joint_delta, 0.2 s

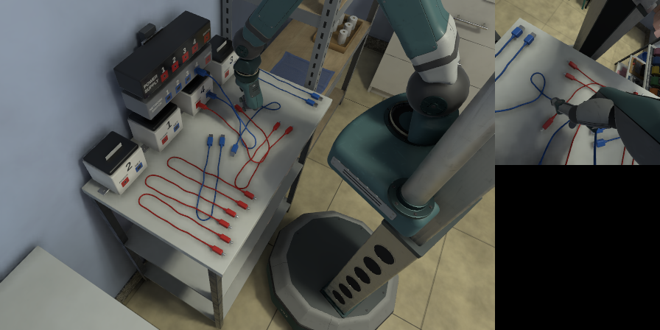R joints -28 34 117 29 -155, 468 188 88, 60 4 -80, -80 -5 -60, 0, tips 72 49 108, 20 45 120, 5 40 64. Torso joints 714. Base. Camera -109 656 841, 42 -38 -82, -61 -79 5

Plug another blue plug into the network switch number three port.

R510558476466508500t501499500i500500500m500500500 B500500500
